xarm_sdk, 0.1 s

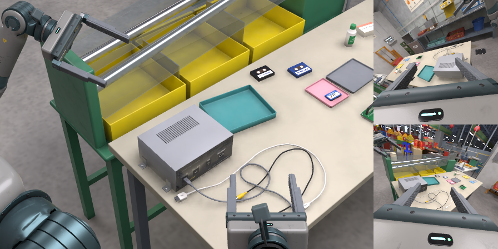R 420 -425 281, 84 48 -26, 51 -85 8, 100. L 569 79 267, 29 -91 -30, -92 -18 -35, 128. Camera -159 -650 1022, 59 41 -70, 57 -82 0
right.set_servo_cartesian([419.8, -424.9, 281.4, 162.3, -74.0, 48.1])
right.set_gripper_position(662)
left.set_servo_cartesian([569.0, 78.6, 266.7, -130.8, -62.6, -124.9])
left.set_gripper_position(850)

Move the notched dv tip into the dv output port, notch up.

right.set_servo_cartesian([437.7, -386.0, 230.3, 165.5, -69.0, 54.5])
right.set_gripper_position(589)
left.set_servo_cartesian([569.1, 78.5, 266.7, -130.6, -62.6, -125.1])
